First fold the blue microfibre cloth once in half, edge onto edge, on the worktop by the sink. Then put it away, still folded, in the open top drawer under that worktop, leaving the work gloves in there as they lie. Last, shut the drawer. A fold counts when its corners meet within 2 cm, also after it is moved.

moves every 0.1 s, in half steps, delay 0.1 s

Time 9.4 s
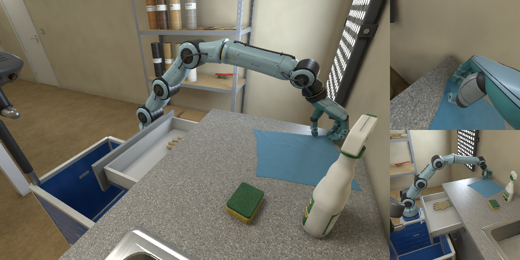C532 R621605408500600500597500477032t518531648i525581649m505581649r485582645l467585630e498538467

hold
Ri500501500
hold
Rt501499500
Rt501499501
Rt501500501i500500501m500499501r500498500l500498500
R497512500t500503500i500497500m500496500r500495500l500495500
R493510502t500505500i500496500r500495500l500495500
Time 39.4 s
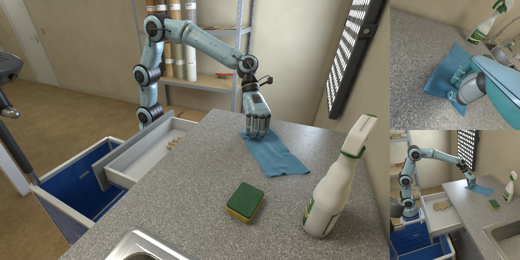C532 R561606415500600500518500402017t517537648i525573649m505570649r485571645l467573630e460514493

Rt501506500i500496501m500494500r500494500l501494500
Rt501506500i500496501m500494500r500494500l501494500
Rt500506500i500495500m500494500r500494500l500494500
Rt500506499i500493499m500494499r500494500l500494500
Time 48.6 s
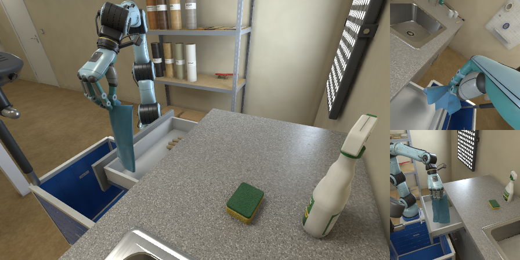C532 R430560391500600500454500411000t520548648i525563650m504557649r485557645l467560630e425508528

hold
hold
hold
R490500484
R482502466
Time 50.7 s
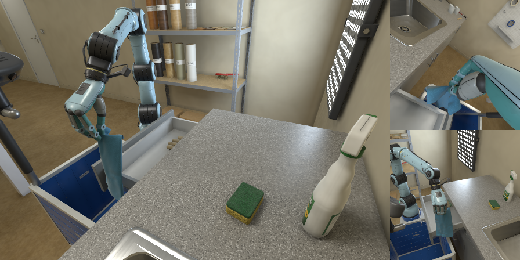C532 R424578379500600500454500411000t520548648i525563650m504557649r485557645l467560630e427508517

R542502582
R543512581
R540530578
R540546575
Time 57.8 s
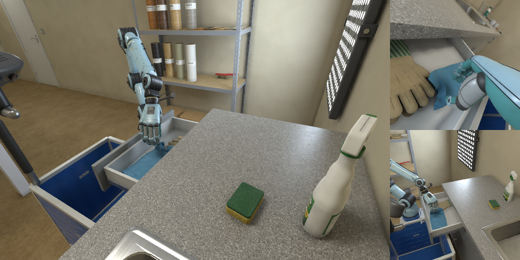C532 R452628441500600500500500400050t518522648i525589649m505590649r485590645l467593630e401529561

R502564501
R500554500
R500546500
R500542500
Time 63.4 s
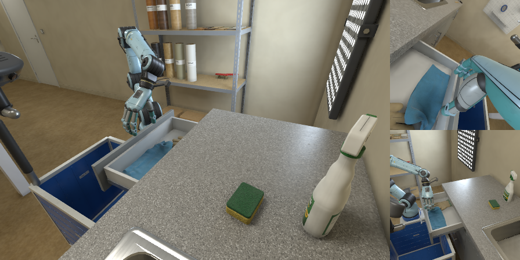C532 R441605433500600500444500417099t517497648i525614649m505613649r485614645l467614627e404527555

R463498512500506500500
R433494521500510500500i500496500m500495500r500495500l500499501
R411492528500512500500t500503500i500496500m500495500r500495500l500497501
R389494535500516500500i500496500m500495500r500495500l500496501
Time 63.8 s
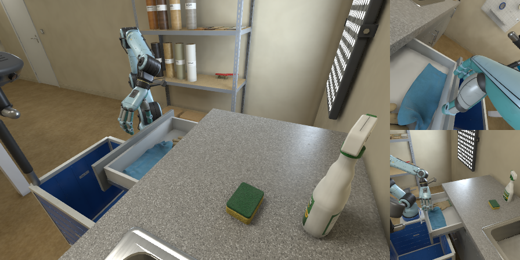C532 R435604435500600500442500419090t518500648i525609649m505607649r485609645l467611628e405529559

R378502539500518500500t500503500i500496500m500495500r500495500l500495501
R378522539500518500500t500502500i500496500m500495500r500495500l500497500
R388546537500516503500t500502500i500496500m500495500r500495500l499499499
R410576530500512503500t500502500i500496500m500495500r500495500l499502499
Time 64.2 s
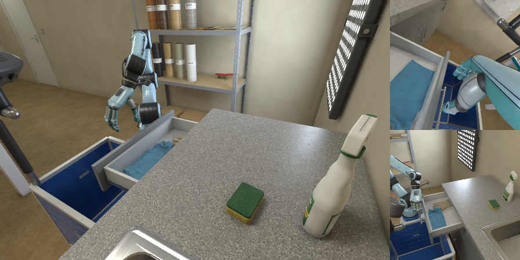C532 R417605440501600500435501424081t518504649i525604649m505601649r485602645l469600632e418533572

R434600524t500502500i500496500m500495500r500495500l499503498
R456616517t500502500i500496500m500495500r500495500l499504498
R472624513t500502500i500495500m500495500r500495500l499505498
R485624508t500503500i500495500m500495500r500495500l499509498
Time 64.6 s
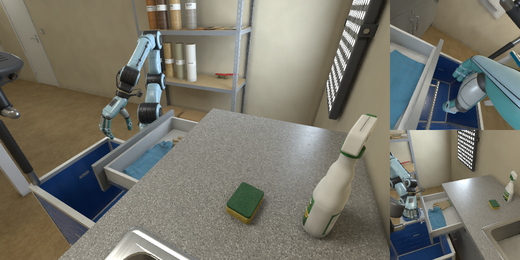C532 R406620443501600500432501426073t518506649i525599649m505595649r485596645l469598632e432535574

R492620506i500495500m500495500r500495500
R506606502498498499500t500503500i500495500m500495500r500495500
R521584497497498497500t500503500i500495500m500495500r500495500
R538556491497496495500t500504500i500495500m499495500r500495500
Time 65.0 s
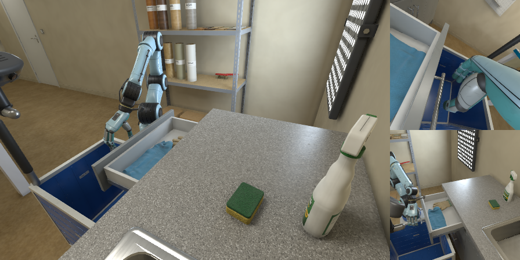C532 R405637444501600500432501426064t518509649i525593649m505589649r485590645l468605630e434535568

R551532484494496492500i500495500m499495500r500495500
R560516481495496490500t500504500i500494500m500495500r500495500
R568510477494496489500t506505500i500494500m500495500r500495500
R576508471494496489500t507506500i500494500m500495500r500495500
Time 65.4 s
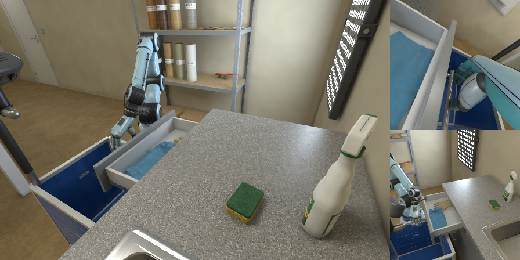C532 R413642442505600498435502424050t511516648i525586649m505582649r485584645l468605630e429536566

R587506465491496486500t506506500i500494500m500495500r500495500
R596504457489496485500t505505500i500494500m500495500r500495500
R607504451488496484500t505505501i500494500m500495500r500495500
R613504447486496482500t505504501i500494500m500495500r500495500
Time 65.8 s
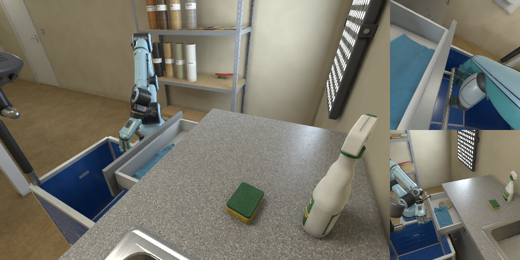C532 R426643436512599494437503422036t513524647i525578649m505576649r485577645l468605630e420537563

R616504447487496481500t505504501i500494500m500495500r500495500
R617502446487496481500t505506500i500494500m500495500r500495500
R614502446487496481500t505506500i500494500m500495500r500495500
R614502446487494481500t504506500i500493500m500495500r500495500
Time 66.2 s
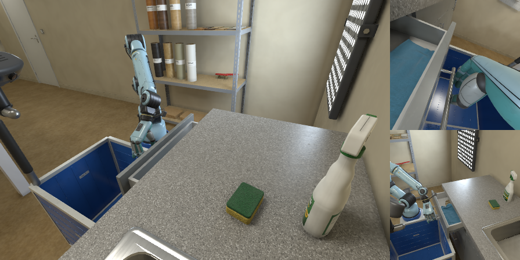C532 R443643428521597489439504421025t514529648i525572650m505570649r485571645l468605630e412537553

R609502449487494481500t504505500i500493499m500495500r500494500
R596502454490496484500t503505500i500492499m500495500r500494500
R583500461492496488500t503505500i500492499m500495500r500494500
R570500466t502504500
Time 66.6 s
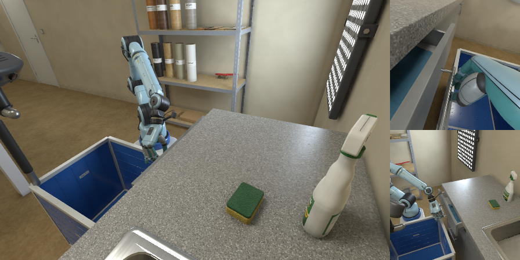C532 R460643421530594484442505419013t516534648i525565650m505564649r486565645l467605630e411538542

R562498469497498495500t501504500
R556498472t501504500
R554498473t501505500
R549498474t501505500
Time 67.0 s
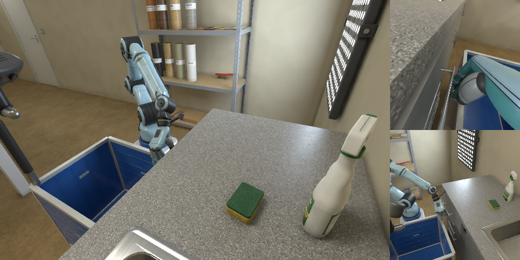C532 R469643416533593483442506418006t517539648i524563650m505561649r486562645l467605630e412538534

R545498476t501505500
R533498481t500504500
Rt500504500
R510498495t500504500
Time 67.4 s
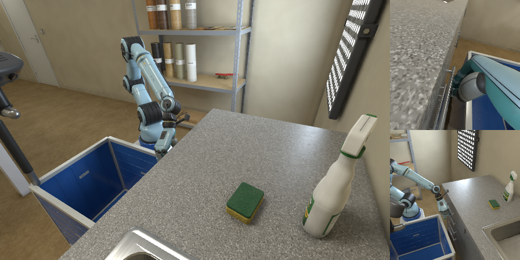C532 R475643413533593483442506418000t518544648i524562650m505561649r486562645l467605630e415538528

Rt500504500
Rt500504500
Rt501505498i500497499m500498499
R496498502t501512495i500493497m500497498
R483494507t501500498i500504500m500507500r499509501l500501500
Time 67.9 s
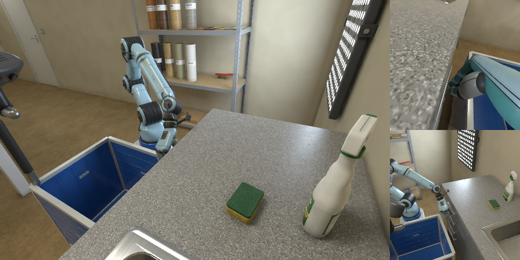C532 R476643413533593483443505418000t518548648i525561649m505561649r486562645l467605630e416538527

R467488516t500479501i501521502m500526502r498523502l501497501
R448476529t500467502i501534501m500532502r499537501l500497500
R433462537t500466501i500533500m500530500r499525499l500499500
R432434538503500505500i499520498m500518499r500513499l500500499
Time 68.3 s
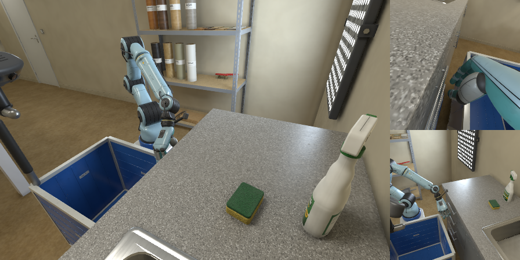C532 R471641415533593483443505418043t518526649i526586651m504587650r484590647l467602631e412538534

R440410538506500511500r501506498l500502499
R457384531508500518500l499504499
R470368525511500521500
R480358520513500522500
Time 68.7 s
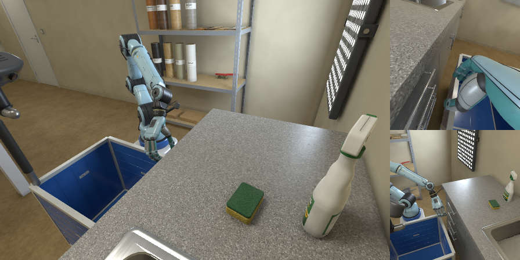C532 R462628421529595485442504419070t518512648i525599649m504600649r485600645l468600632e407534544

R485358517513500522500
R488370516511498521500l500502499
R491384513511498518500l500503499
R492406512509500514500l500502499
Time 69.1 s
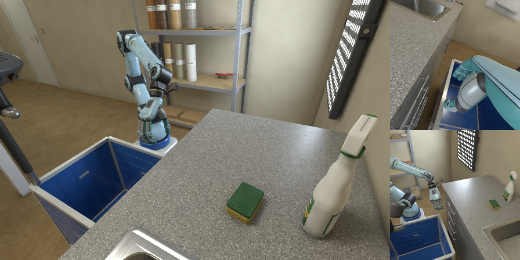C532 R459609423519598489442503419071t518511648i525600649m504600649r485600645l468601631e405531546

R495430509508500509500
R498456506505500507500l499503499
R499476502
hold
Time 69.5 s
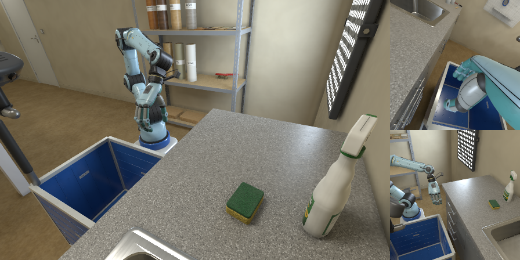C532 R458596425513599493442502419071t518511648i525600649m504600649r485600645l468599632e404528546

hold
hold
hold
hold
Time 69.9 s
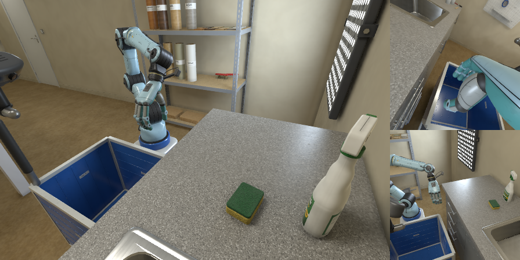C532 R457595425512599494442502419071t518511648i525600649m504600649r485600645l468599632e404528545

hold
hold
hold
hold
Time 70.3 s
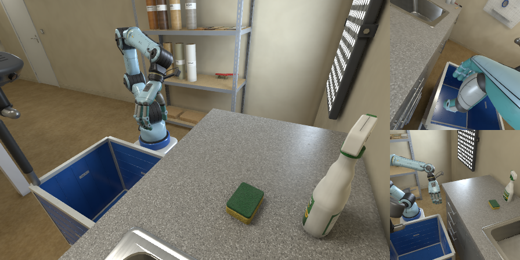C532 R457595425512599494442502419071t518511648i525600649m504600649r485600645l468599632e404528545

hold
hold
hold
hold
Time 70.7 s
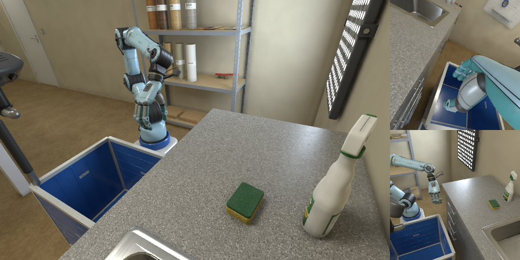C532 R457595425512599494442502419071t518511648i525600649m504600649r485600645l468599632e404528545

done
